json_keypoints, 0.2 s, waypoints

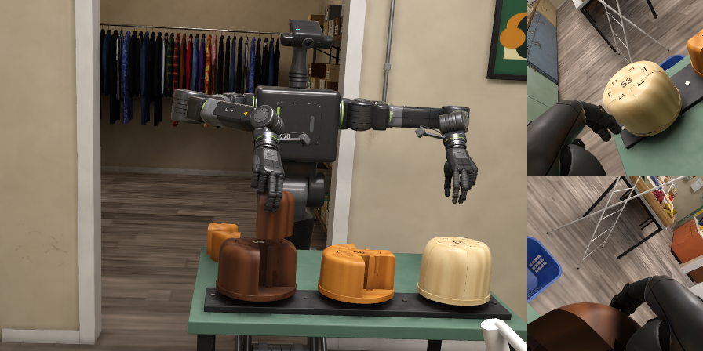R 643 -125 273, 8 -15 -99, 98 16 6, 49, tips 15 13 124, 25 76 125, 7 78 125, -10 42 56, -22 42 51. L 418 424 262, 0 0 -100, -100 0 0, 67, tips 15 -6 125, 24 -88 125, 6 -88 125, -10 -40 66, -21 -39 60. Base. Camera 2022 -219 623, -98 6 -20, 5 100 5
{"right": {"points": [632.6, -107.3, 390.9, 608.5, -130.5, 270.6, 676.5, -119.3, 274.6], "thumb": [15.0, 13.1, 124.4], "index": [24.8, 76.3, 125.3], "middle": [7.2, 78.0, 124.9], "ring": [-9.9, 42.2, 55.8], "little": [-21.8, 41.7, 50.9]}, "left": {"points": [417.9, 424.0, 382.4, 374.6, 423.6, 262.4, 461.4, 423.6, 262.4], "thumb": [15.1, -6.0, 124.6], "index": [24.1, -87.8, 125.5], "middle": [6.5, -87.7, 125.5], "ring": [-9.8, -40.0, 66.0], "little": [-21.1, -38.8, 59.7]}, "base": [0.0, 0.0, 0.000]}

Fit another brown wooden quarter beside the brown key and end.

{"right": {"points": [646.4, -97.9, 381.2, 630.8, -120.2, 261.2, 685.0, -111.6, 265.2], "thumb": [19.3, 57.2, 110.1], "index": [22.0, 54.1, 119.6], "middle": [5.6, 56.4, 118.1], "ring": [-10.4, 41.7, 56.4], "little": [-21.1, 40.9, 51.5]}, "left": {"points": [417.6, 423.1, 381.9, 374.2, 423.8, 261.9, 461.1, 423.8, 262.0], "thumb": [15.1, -5.4, 124.6], "index": [24.1, -87.7, 125.5], "middle": [6.5, -87.9, 125.5], "ring": [-9.9, -39.9, 65.1], "little": [-20.8, -38.8, 59.7]}, "base": [0.3, -0.2, -0.001]}
